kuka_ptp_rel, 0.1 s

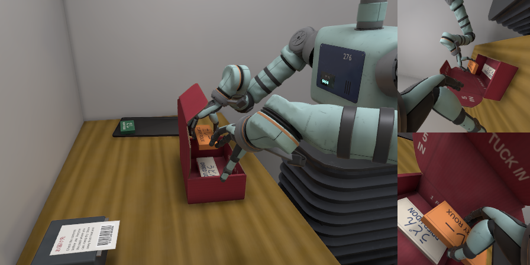R joints 40 24 -36 121 66 -138 108, 448 -91 112, -1 -1 -100, 100 -5 -1, 52, tips 12 6 105, 17 70 105, 3 71 105. L joints 54 79 -52 109 139 -45 -69, 476 197 189, 41 -28 -87, 8 96 -27, 81, tips 13 11 103, 18 -89 104, 3 -90 105. Torso joints 290. Base. Camera 620 701 481, -18 -90 -40, -98 19 0

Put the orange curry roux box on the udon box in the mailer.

R: PTP_REL {A1 0.80, A2 -2.19, A3 -2.51, A4 -2.54, A5 -2.78, A6 1.55, A7 0.54}
R: GRIP(36.7)
L: PTP_REL {A1 0.03, A2 0.00, A3 -0.02, A4 0.04, A5 -0.05, A6 0.03, A7 0.06}
